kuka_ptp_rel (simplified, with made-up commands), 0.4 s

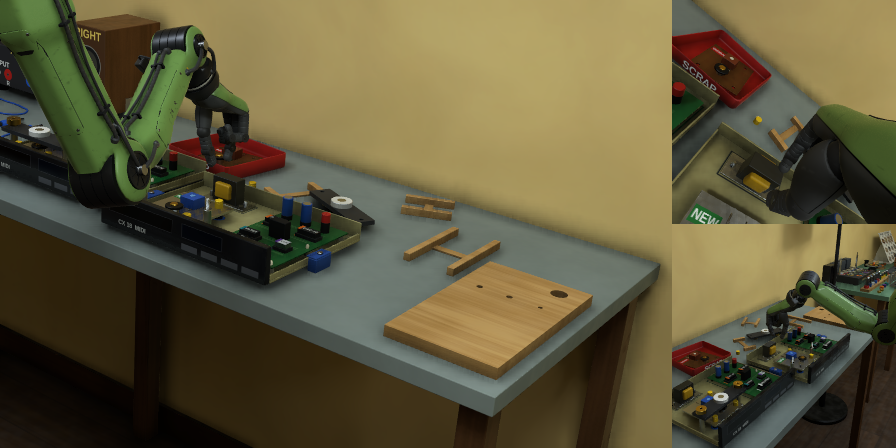R joints 12 17 109 -87 20, 525 -285 93, -2 -7 -100, 94 -35 1, 12, tips 15 28 124, 15 66 125, 6 43 74, -10 40 66. Torso joints 749. Base. Camera -1126 -934 682, 90 24 -37, 29 -95 8

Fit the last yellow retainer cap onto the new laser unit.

PTP_REL {A1 12.87, A2 -2.80, A3 -19.29, A4 6.92, A5 -2.50}
GRIP(11.4)
